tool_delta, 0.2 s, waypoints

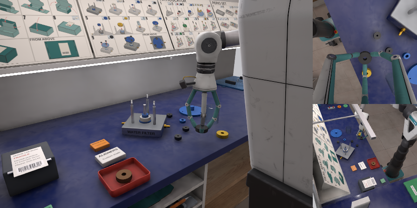R 158 347 690, 0 100 1, 19 0 98, 38, tips 0 -25 198, 22 13 199, -22 13 199. Base. Camera 408, -1 35 94, 100 2 0

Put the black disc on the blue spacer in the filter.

R508502429500500500485t500511497i484491495m515491495 B500500500
